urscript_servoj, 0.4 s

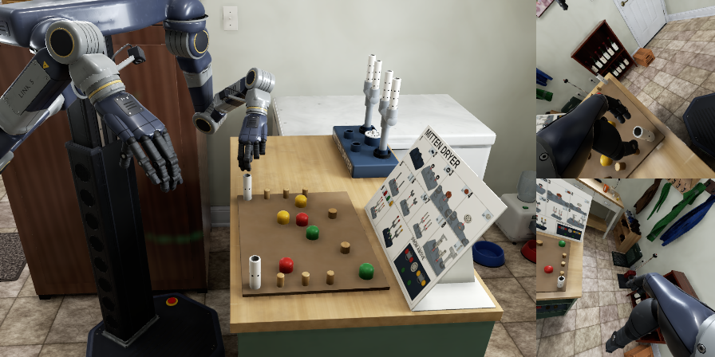R joints 70 79 -47 102 71 -100 19, 464 -362 370, 0 0 -100, 100 0 0, 96, tips 15 -12 123, 21 106 124, 4 106 125, -13 107 122, -28 104 102. L joints 89 21 -86 124 56 -99 -46, 328 148 132, 1 0 -100, -36 93 0, 40, tips 15 -19 125, 24 -74 125, 7 -74 126, -10 -40 66, -22 -39 60. Torso joints 701. Base. Camera 1016 -884 756, -45 75 -48, 86 52 1
servoj([1.2265, 1.3739, -0.8214, 1.7875, 1.2330, -1.7380, 0.3278]) # right
rq_move(0) # right
set_thumb([0.015, -0.012, 0.123]) # right
set_index([0.021, 0.106, 0.124]) # right
set_middle([0.004, 0.106, 0.125]) # right
set_ring([-0.013, 0.107, 0.122]) # right
set_little([-0.028, 0.104, 0.102]) # right
servoj([1.5462, 0.3668, -1.5004, 2.1671, 0.9781, -1.7263, -0.7974]) # left
rq_move(149) # left
set_thumb([0.015, -0.019, 0.125]) # left
set_index([0.024, -0.074, 0.125]) # left
set_middle([0.007, -0.074, 0.126]) # left
set_ring([-0.010, -0.040, 0.066]) # left
set_little([-0.022, -0.039, 0.060]) # left
set_torso([0.701])
set_base([0.000, 0.000, 0.0000])

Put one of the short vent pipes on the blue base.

servoj([1.2270, 1.3727, -0.8219, 1.7885, 1.2324, -1.7376, 0.3279]) # right
servoj([1.5565, 0.3567, -1.5174, 2.1706, 0.9641, -1.7300, -0.8034]) # left
set_ring([-0.010, -0.040, 0.065]) # left
set_little([-0.021, -0.039, 0.060]) # left
set_base([0.000, 0.000, 0.0003])
